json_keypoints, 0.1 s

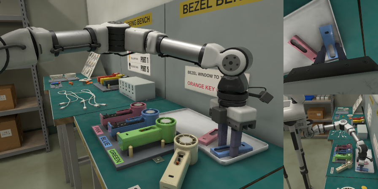R 660 -375 19, 0 0 -100, -52 -85 0, 33. Base. Camera 182 -522 290, 70 66 -26, 68 -73 -4
{"arm": {"points": [660.2, -374.0, 138.6, 674.1, -352.0, 18.5, 646.6, -397.0, 18.7]}, "base": [0.0, 0.0, 0.000]}

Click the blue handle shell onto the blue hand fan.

{"arm": {"points": [659.6, -373.2, 143.6, 670.6, -356.0, 23.5, 648.8, -391.6, 23.7]}}
